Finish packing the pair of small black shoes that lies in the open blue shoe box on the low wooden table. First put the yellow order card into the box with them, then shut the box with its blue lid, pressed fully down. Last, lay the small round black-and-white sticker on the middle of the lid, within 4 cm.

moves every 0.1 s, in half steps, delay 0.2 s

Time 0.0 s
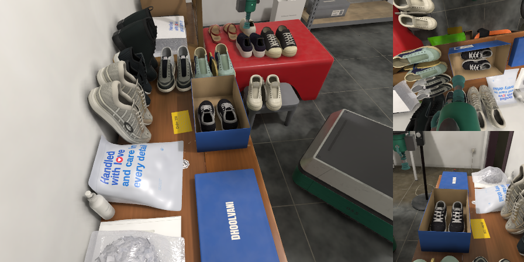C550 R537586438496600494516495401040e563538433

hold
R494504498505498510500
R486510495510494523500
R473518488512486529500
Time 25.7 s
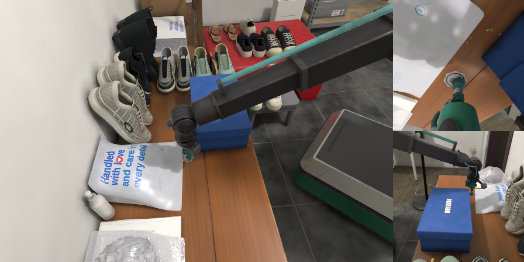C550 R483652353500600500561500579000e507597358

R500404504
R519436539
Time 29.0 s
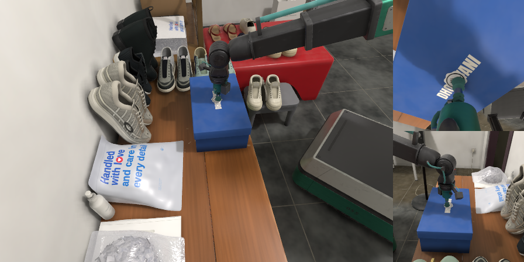C550 R512641408500600500561500579040e536585406

R504440500504500530500
R508432497503498538500
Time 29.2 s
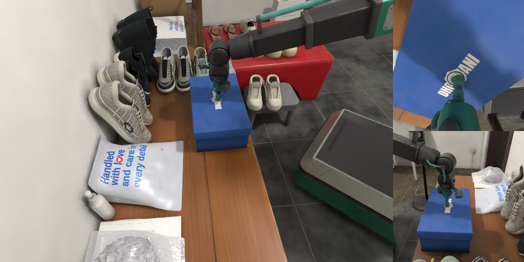C550 R512638408497600500561501579040e539581405

R512434499503500538500
R518434499505500538500
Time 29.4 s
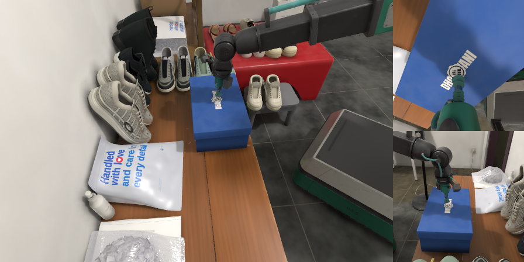C550 R512630408484599502561508579040e546575405

R524436498505500538500
R530438496505500540500
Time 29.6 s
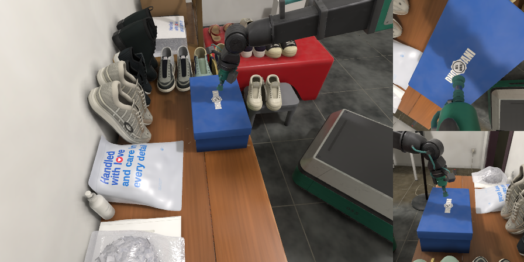C550 R514623408470595503559516579040e555570404

R532440496503500540500
R534442496503500538500
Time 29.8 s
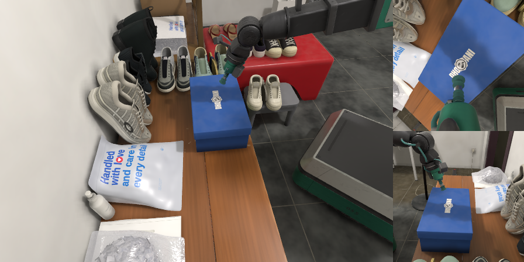C550 R517616408457590505556523580040e565567403

R532448498505500536500
R526458498504500532500
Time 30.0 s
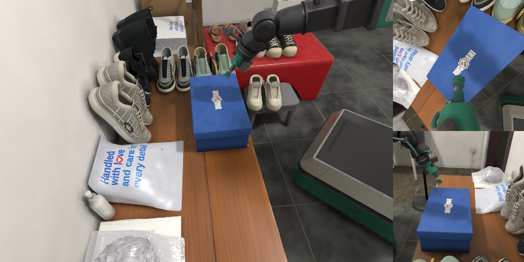C550 R521609407444583505552530580040e574564402

R516472499502500524500
R506488500501500512500
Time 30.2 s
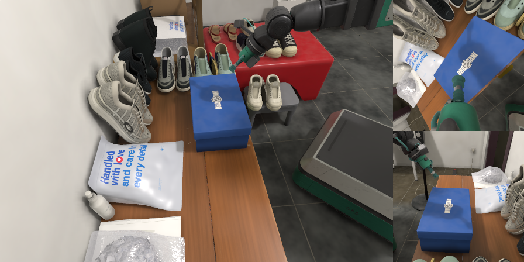C550 R524604407433574507548535581040e582563401

hold
hold
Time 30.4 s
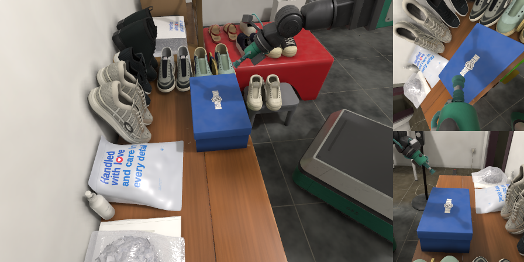C550 R525602407429570507545538581040e584563401

hold
R502500500
